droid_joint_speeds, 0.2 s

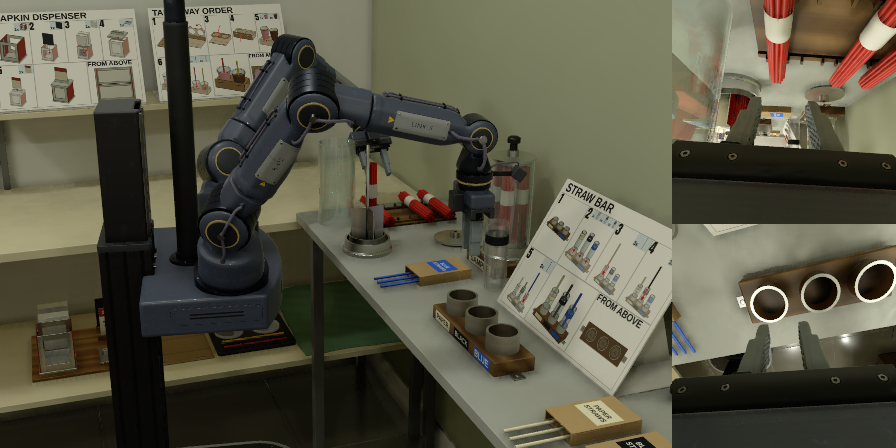R joints 18 29 12 74 -26 76 -4, 522 -358 180, 1 0 -100, 4 -100 0, 30. L joints 14 36 -33 78 42 86 45, 482 358 128, 13 -70 -70, 99 16 2, 46. Torso joints 513. Base. Camera 14 -1926 799, 14 93 -33, 99 -15 0

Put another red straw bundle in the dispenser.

[0.00, 0.00, 0.00, 0.00, 0.00, 0.00, 0.00, 0.73, 0.24, 0.19, 0.06, 0.12, 0.14, -0.04, -0.23, 0.58, 0.000, 0.000, 0.000, 0.00]
